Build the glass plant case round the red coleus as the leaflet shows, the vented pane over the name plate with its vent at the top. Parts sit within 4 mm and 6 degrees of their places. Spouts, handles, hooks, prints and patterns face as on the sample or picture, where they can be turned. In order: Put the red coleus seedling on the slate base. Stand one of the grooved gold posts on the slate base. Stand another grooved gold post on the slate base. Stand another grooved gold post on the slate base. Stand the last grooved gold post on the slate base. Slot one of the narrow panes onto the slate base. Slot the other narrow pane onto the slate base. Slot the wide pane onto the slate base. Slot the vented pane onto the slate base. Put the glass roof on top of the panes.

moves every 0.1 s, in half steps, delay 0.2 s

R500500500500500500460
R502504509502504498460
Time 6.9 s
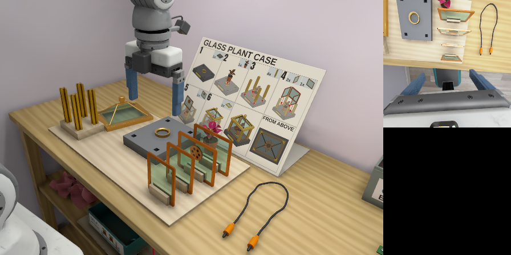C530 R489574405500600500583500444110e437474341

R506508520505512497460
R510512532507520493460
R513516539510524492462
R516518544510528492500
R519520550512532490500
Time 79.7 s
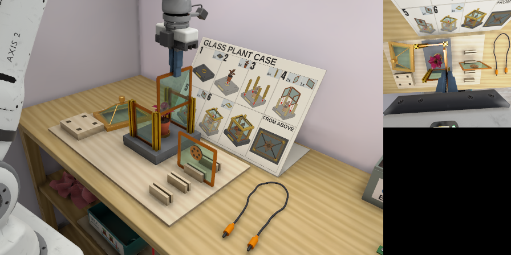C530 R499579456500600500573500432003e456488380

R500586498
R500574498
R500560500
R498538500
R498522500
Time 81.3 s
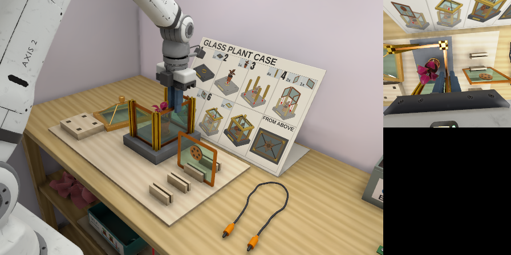C530 R499602456499600500573500432013e461494388

hold
R500480498500498500500
R503462494500492500500
R507460485500480500500
R510476478500468500509
R513488474500462500500
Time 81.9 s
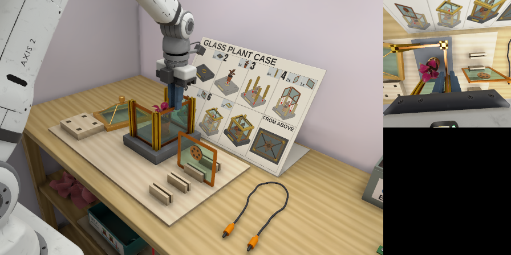C530 R499597455500600500576500435013e460492385

R513496472500462500500
R513500472500462500500
R513504472500460500500
R513504472500460500500
R513506472500460500500
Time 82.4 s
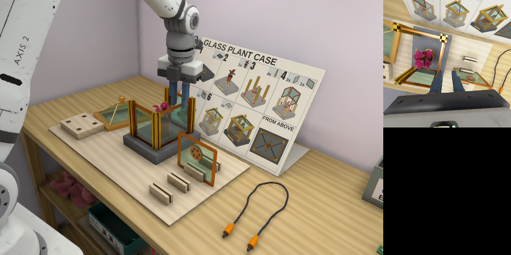C530 R503595448499600500593500463022e460490381

R513506472500460498500
R513506472500462498500
R513504472500462500500
R513504472500462500500
R515504472500460500500
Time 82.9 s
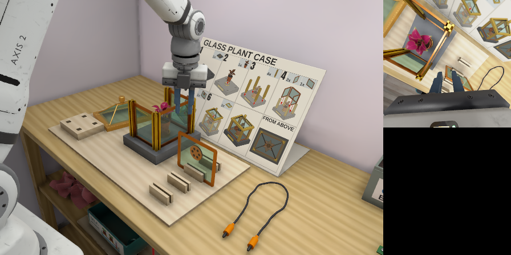C530 R506597441500600500600500498022e461488377

R514504470500460500500
R513506472500460500500
R513506472500462500500
R514506470498462500500
R514506470498462498500
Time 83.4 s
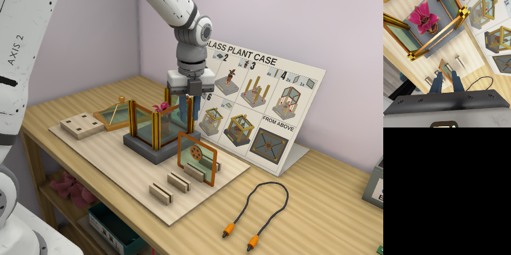C530 R510598434500600500594500533022e463487374

R515506472500460498500
R513508474500462500500
R513510476500466500500
R510512479500472500500
R507512485500480500500
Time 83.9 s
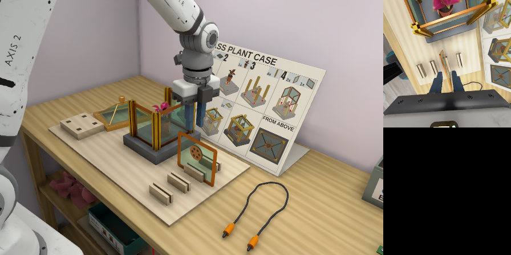C530 R513600427500600500580500561022e464487372

R504512491500488500500
hold
R500502498
hold
hold
